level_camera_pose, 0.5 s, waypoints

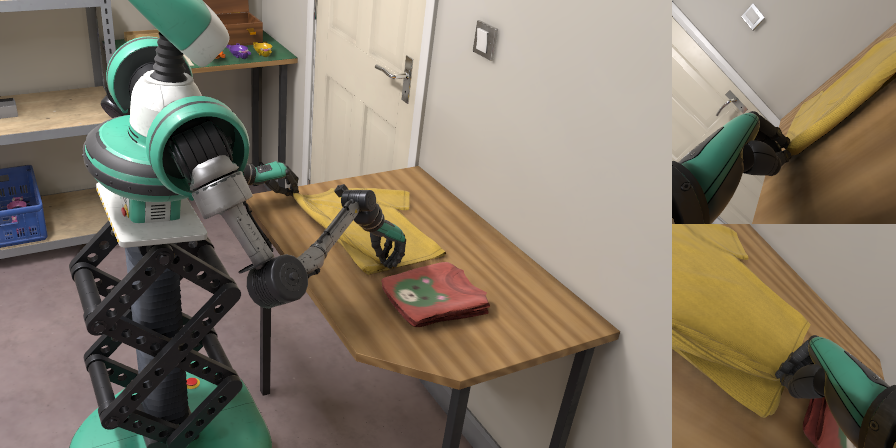R 168 1013 1543, -4 100 -3, 85 5 52, 0, tips 10 50 121, 19 53 126, 2 52 125, -13 54 123, -29 54 110. L -71 1014 1870, 56 79 25, -75 61 -25, 0, tips 14 -47 122, 23 -54 126, 4 -48 123, -13 -53 123, -29 -54 110. Base. Camera 1799, 3 51 86, 100 -5 0
R542753636496600497585505552000t500500500i500500500m500500500r500500500l500500500 L482754718556579525425561475000t500500500i500500500m500500500r500500500l500500500 B500500500

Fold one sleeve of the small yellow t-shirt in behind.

R542753636496600497585505552034t505473503i502518499m502518500r501517498l501518500 L482754718556579525425561475034t501526502i498483499m501477502r501482499l501481499
